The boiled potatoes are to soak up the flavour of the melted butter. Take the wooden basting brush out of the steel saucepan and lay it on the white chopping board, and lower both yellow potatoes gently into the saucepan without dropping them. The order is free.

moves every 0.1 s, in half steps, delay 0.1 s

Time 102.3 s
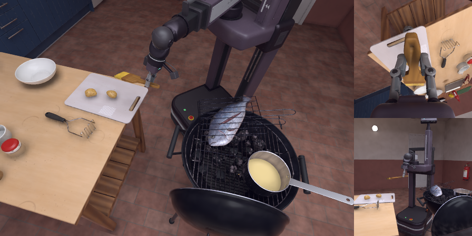C553 R474635399473596491453478414020e502589423

R424498579514486506500
R426500578514486504500
R426500578515484503500
R426500578515484503500
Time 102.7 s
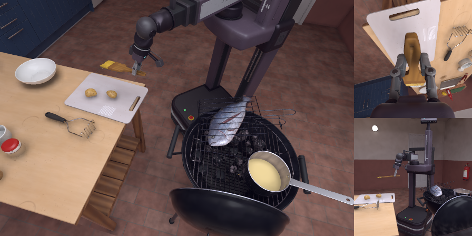C553 R458636416471596497464486408020e489589435

R425498581515486503500
R427498580514486501500
R428498577513486500500
R441498563513488500500
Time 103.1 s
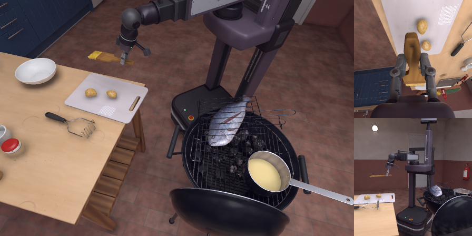C553 R442635433471596503474496403020e476589446

R458500545510490502500
R478500523
hold
hold
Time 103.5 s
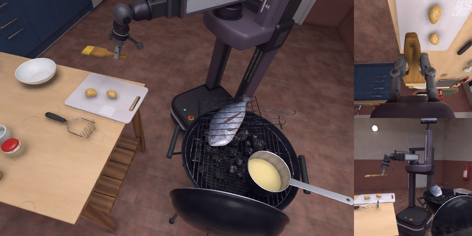C553 R437635440471595506479500402020e472589451

hold
hold
hold
R500504500
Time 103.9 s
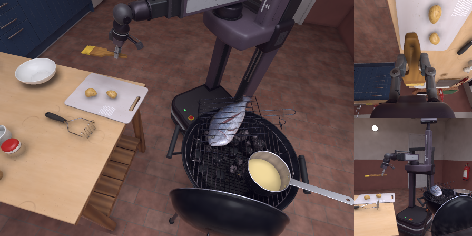C553 R437635440471595506479500402020e472589450

R500514500e499514498
R500526500e499526498
R500536500e499536498
R500546500e497542499
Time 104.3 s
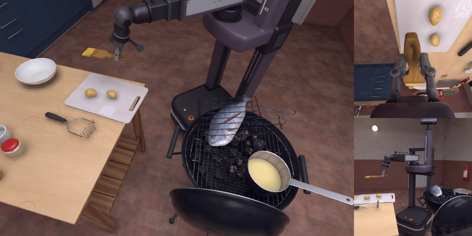C553 R437640440471595506479500402020e472594450

R500554500e496544500
R500558500e495544498
R500556500501500502500e496544500
R500554500e497544499
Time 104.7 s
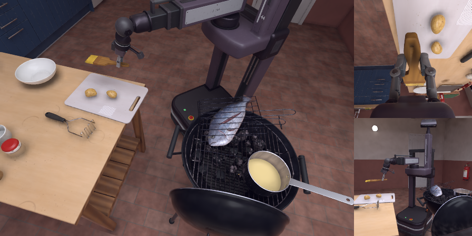C553 R437649440472596506479500402020e471601450

R500558500e497544499
R500556500e497544499
R500554500e500544500
R500556500e497544499
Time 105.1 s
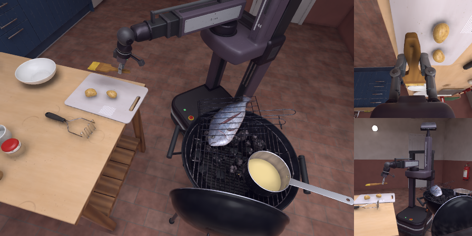C553 R437661440472596506479500402020e471614450

R500556500e497544499
R500556500e499544498
R500554500e499544498
R500554500e499544498
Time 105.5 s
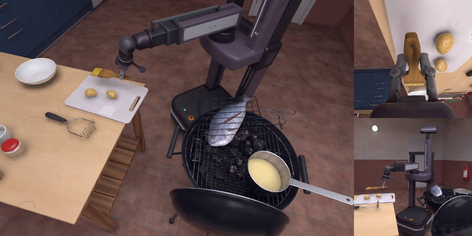C553 R437671440472596506479500402020e471624450

R500556500e497544499
R500556500e497544499
R500556500e497544499
R500552500e500544500
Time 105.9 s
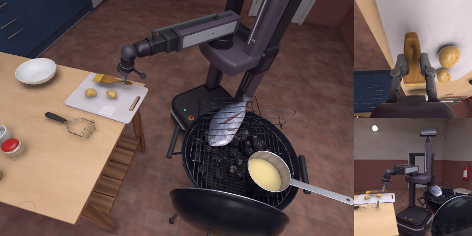C553 R437681440472596506479500402020e471634450

R500544500e504544498
R500532500e504534498
R500514500e500516500
hold
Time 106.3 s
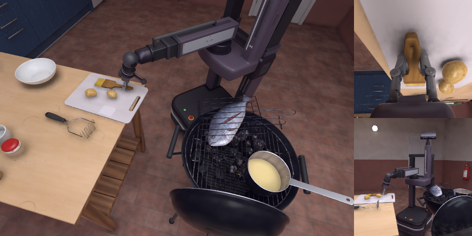C553 R437688440471595506479500402020e472641450

hold
R500500500500500500517
hold
hold
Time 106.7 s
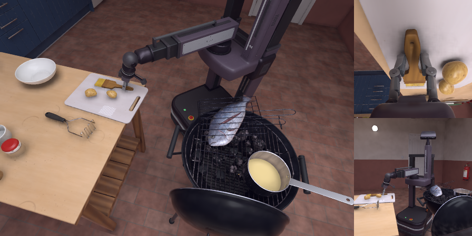C553 R437687440471595506479500402031e472641450

hold
hold
hold
hold
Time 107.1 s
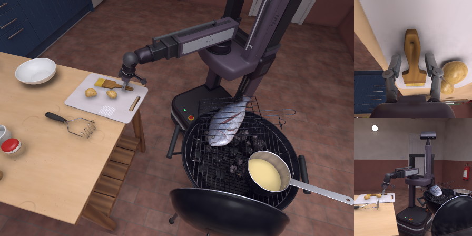C553 R437687440471595506479500402038e472641450

hold
R500496500
R500482500e499482498
R500464500e499466498
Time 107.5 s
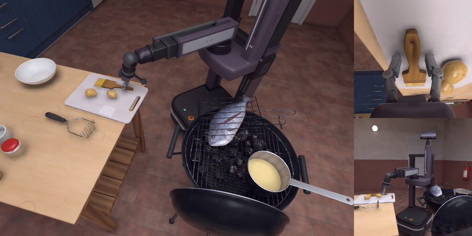C553 R437686440471595506479500402038e472639450

R500452500e500456500
R500450500e500454500
R500454500e499456498
R500466500e497466499
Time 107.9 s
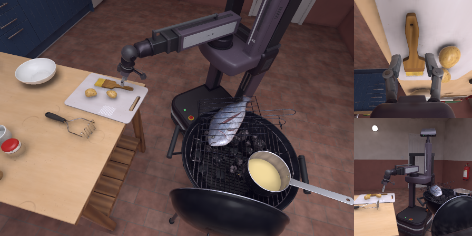C553 R437677440471595506479500402037e472632450

hold
hold
R496502497499500498525
R487502489499500494500
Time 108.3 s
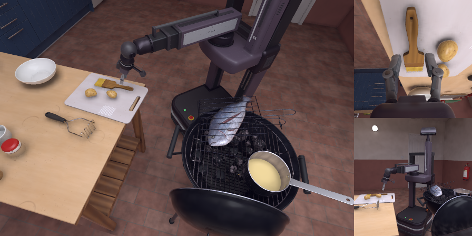C553 R437674440471596506479500402039e471628450

R476506477498500488500
R465508464499500480500
R458508456496500475500
R455506454495500473500
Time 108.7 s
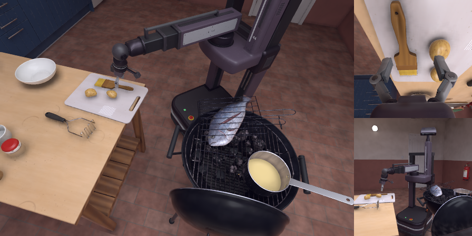C553 R430676433484599504479500402062e458628444

R456504456494498476500
R464502463496498480500
R474502473497498486500
R488500486498500492500
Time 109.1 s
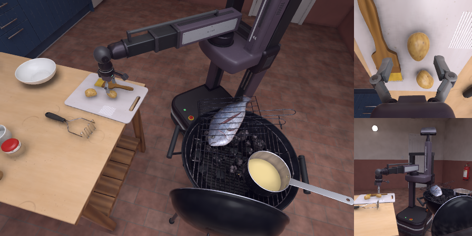C553 R423676425498600501479501402062e446628439

hold
hold
R500500500
R500510500e501510502
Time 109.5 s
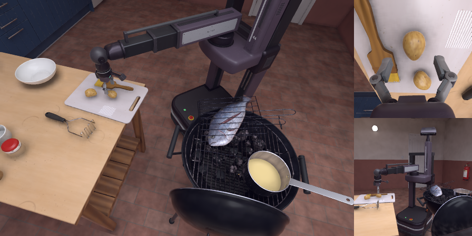C553 R422676424500600500479500402062e442628437

R500526500e501526502
R500542500e500540500
R500546500e500544500
R500542500e500542500
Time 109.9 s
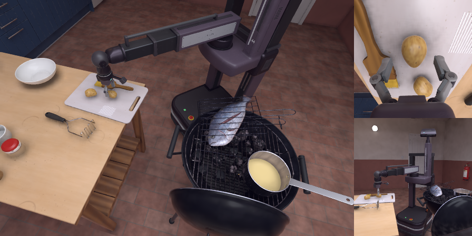C553 R422684424500600500479500402062e442635437

R500528500e500528500
hold
hold
hold
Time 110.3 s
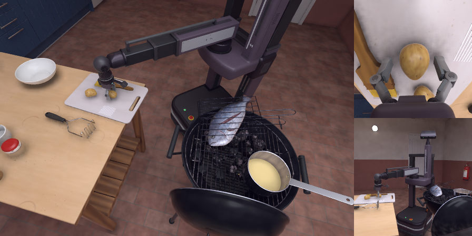C553 R422688424500600500479500402063e442639437

hold
R500500500500500500473
hold
hold
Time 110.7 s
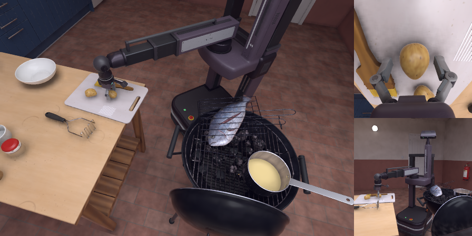C553 R422687424500600500479500402058e442639437

hold
hold
hold
hold
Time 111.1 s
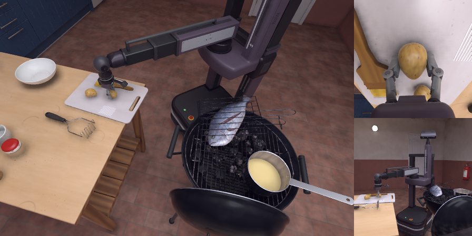C553 R422687424500600500479500402037e442639437

hold
R500498500
R500488500e500488500
R500474500e500474500
